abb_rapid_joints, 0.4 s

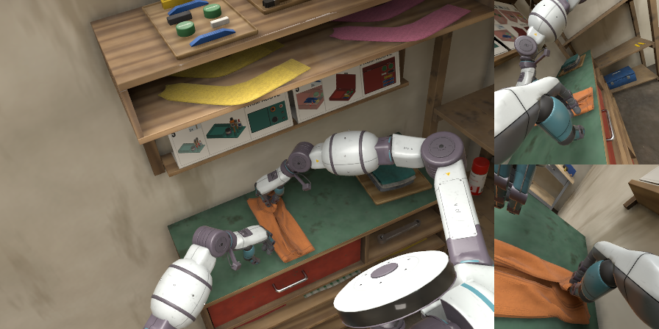R joints 145 34 -117 85 -60 34 145, 892 -52 910, 22 -1 -97, 35 93 7, 0, tips 21 45 154, 31 62 155, 4 58 153. L joints 106 53 -62 114 98 -60 -20, 684 85 918, 6 -18 -98, -26 95 -19, 28, tips 21 -34 153, 30 -82 154, 6 -82 154. Torso joints 287. Base. Camera -249 397 2185, 71 -24 -66, -43 -89 -14
T_ROB_R: MoveAbsJ [145.3,33.7,-117.0,85.2,-60.4,34.4,145.1], vmax, fine, tool0;
T_ROB_R: g_MoveTo 0.0;
T_ROB_R: Set_thumb [21.4,45.5,153.5];
T_ROB_R: Set_index [30.6,62.1,154.8];
T_ROB_R: Set_middle [4.0,58.0,153.3];
T_ROB_L: MoveAbsJ [105.6,53.3,-62.0,113.6,98.3,-59.7,-20.3], vmax, fine, tool0;
T_ROB_L: g_MoveTo 27.9;
T_ROB_L: Set_thumb [21.4,-33.8,153.0];
T_ROB_L: Set_index [29.7,-81.9,154.2];
T_ROB_L: Set_middle [5.9,-82.2,154.2];
Set_torso [287.2];
Set_base [0.0,0.0,0.0];

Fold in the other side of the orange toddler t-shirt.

T_ROB_R: MoveAbsJ [146.0,32.2,-116.3,86.1,-62.0,32.5,140.5], vmax, fine, tool0;
T_ROB_R: g_MoveTo 0.4;
T_ROB_R: Set_thumb [26.3,81.8,137.2];
T_ROB_R: Set_index [27.9,37.5,142.9];
T_ROB_R: Set_middle [6.7,49.1,148.0];
T_ROB_L: MoveAbsJ [106.9,53.6,-63.3,113.7,98.9,-59.1,-20.3], vmax, fine, tool0;
T_ROB_L: g_MoveTo 27.8;
T_ROB_L: Set_thumb [21.5,-33.5,153.0];
T_ROB_L: Set_index [29.8,-81.8,154.2];
T_ROB_L: Set_middle [5.8,-82.1,154.2];
Set_torso [285.2];
Set_base [0.2,0.0,0.0];
